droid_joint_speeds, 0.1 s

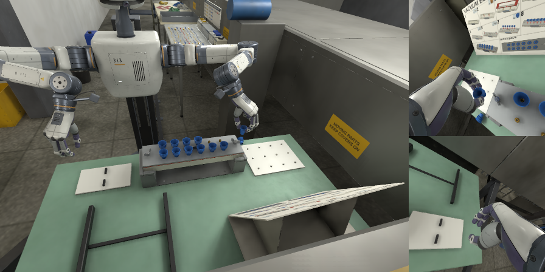R joints 114 52 -111 129 64 -85 101, 486 -208 165, -1 1 -100, 92 -38 -1, 26, tips 15 27 125, 24 67 125, 6 68 125, -10 40 66, -21 39 60. L joints 115 74 -108 116 61 -93 90, 506 426 191, 0 1 -100, -64 -77 -1, 19, tips 16 -31 123, 23 -64 124, 7 -65 124, -10 -42 56, -22 -42 51. Torso joints 631. Base. Camera 1085 97 690, -73 21 -65, 24 97 5

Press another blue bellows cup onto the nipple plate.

[0.00, 0.00, 0.00, 0.00, 0.00, 0.00, 0.00, 0.73, 0.000, 0.000, 0.000, 0.000, 0.000, 0.000, 0.000, 0.000, 0.000, 0.000, 0.000, 0.000, 0.000, 0.000, 0.000, -0.15, -0.50, 0.17, 0.31, 0.18, -0.35, 0.73, 0.96, 0.000, 0.000, 0.000, 0.000, 0.000, 0.000, 0.000, 0.000, 0.000, 0.000, 0.000, 0.000, 0.000, 0.000, 0.000, 0.000, 0.000, 0.000, 0.00]
